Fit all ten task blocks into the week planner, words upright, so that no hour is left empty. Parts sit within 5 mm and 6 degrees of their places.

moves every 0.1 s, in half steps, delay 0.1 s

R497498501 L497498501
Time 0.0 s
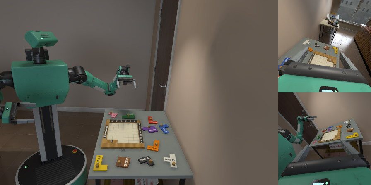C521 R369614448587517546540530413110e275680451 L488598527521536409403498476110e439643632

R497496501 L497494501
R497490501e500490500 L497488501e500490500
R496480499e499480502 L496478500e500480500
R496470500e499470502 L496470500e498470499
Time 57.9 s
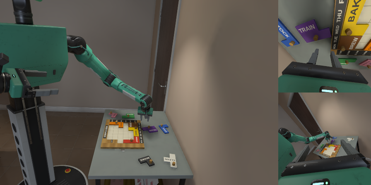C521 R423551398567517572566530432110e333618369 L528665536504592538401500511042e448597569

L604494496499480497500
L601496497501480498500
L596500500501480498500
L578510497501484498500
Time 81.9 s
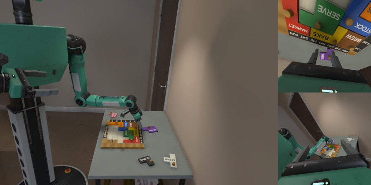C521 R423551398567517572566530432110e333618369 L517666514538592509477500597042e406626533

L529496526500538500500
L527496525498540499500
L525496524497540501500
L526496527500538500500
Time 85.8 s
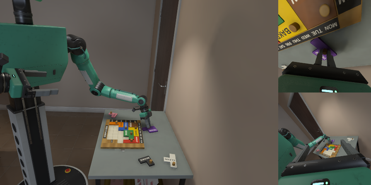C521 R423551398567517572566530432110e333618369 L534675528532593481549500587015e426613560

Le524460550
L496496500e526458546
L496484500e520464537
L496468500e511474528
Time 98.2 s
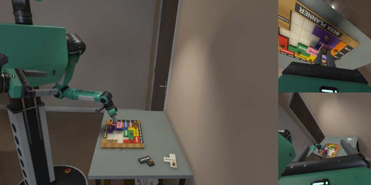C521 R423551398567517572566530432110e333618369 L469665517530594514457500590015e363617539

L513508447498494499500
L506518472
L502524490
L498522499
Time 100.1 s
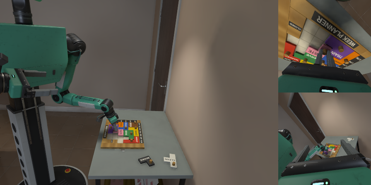C521 R422551398567517572566530432110e333618369 L472673508529594516452500588015e367621528

L500506504
L500504504500500500510
hold
hold
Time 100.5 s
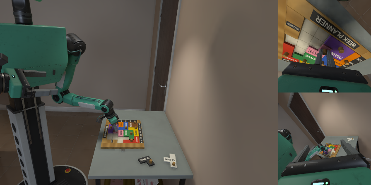C521 R422551398567517572566530432110e333618369 L472675508529594516453500588021e367621528

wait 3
L499496502
L499486502
L500474500
L503464499
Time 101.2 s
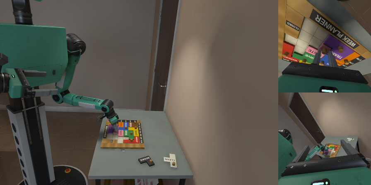C521 R422551398567517572566530432110e333618369 L472674509529594516452500588025e368621528

L509464493500504500500
L526476482501512498500
L544492467501522496517
L562498453501530496500
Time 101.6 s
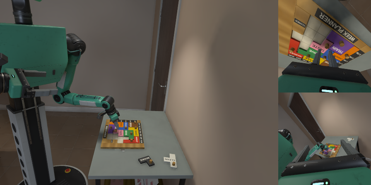C521 R422551398567517572566530432110e333618369 L475667506530594515456500590025e370622528

L577498441500536496500
L584498435500538496500
L586496434500538494500
L586496434500540494500
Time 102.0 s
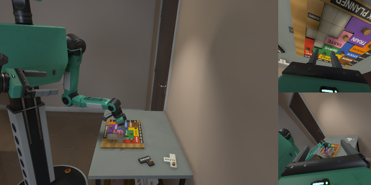C521 R423551398567517572566530432110e333618369 L491667495535593508479500598042e387626529

L585496433500540496500
L585496433498540495500
L585496433498540495500
L585496433498540493500
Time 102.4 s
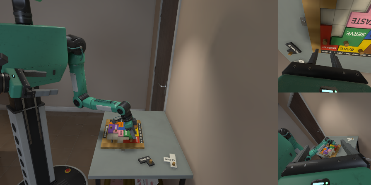C521 R422551398567517572566530432110e333618369 L509667480539592497508500600042e407627527

L583496433498540493500
L583496433498540495500
L583496433495540496500
L583496431495540496500
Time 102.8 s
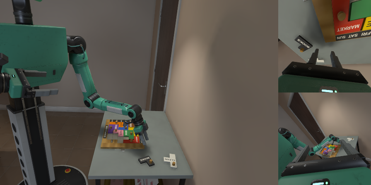C521 R423551398567517572566530432110e333618369 L528666466540590485536499593042e427625524

L583496433496540494500
L581494432496540494500
L581496432495540496500
L579498436495538496500
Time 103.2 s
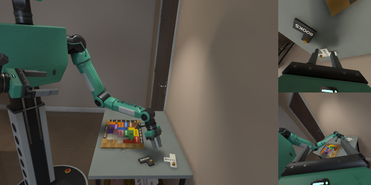C521 R423551398567517572566530432110e333618369 L546666451536589471562500578042e447618518

L571504441497534497500
L554512452497528497500
L536518466497520497500
L515518482
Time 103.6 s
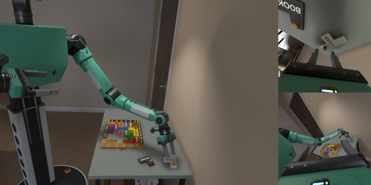C521 R423551398567517572566530432110e333618369 L562667439529587461579501561042e464607506

L505510491500504500500
hold
hold
hold
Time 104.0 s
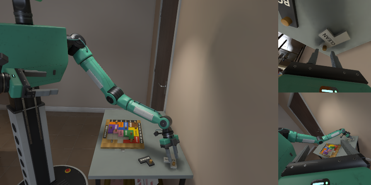C521 R422551398567517572566530432110e333618369 L564670437528587459582501557042e467603502

L497498501
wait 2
L498502499
L500506496
L503514493
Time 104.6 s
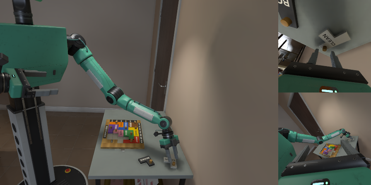C521 R423551398567517572566530432110e333618369 L564671437528587459582501557042e467603501

L503520493499500497500
L502518494
L500510496
L499502497
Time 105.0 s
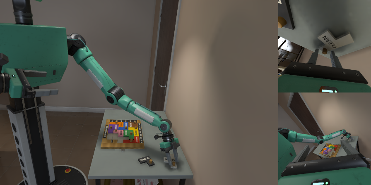C521 R423551398567517572566530432110e333618369 L565675435528586458582500557042e469602498

L498500499
hold
L497496501500500500460
L497498503500500500460
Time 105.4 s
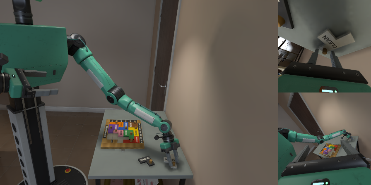C521 R423551398567517572566530432110e333618369 L565676434529586458582500557042e469601497

L497498503500500500464
hold
L497496501
L498484499
L498470499
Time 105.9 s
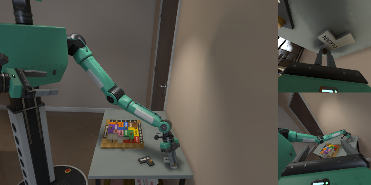C521 R423551398567517572566530432110e333618369 L565676435528586458582500557015e469601497

L497452501500498500500
L493442506500496500500
L483454511500492500500
L473474520500484500500
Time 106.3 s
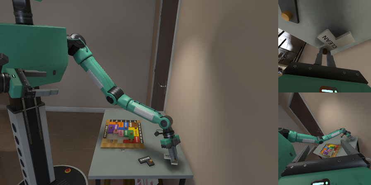C521 R423551398567517572566530432110e333618369 L565667435529586459581500558015e467603501

L462490528500474500500
L452496538500466500500
L446498542500462500500
L445498544498462499500
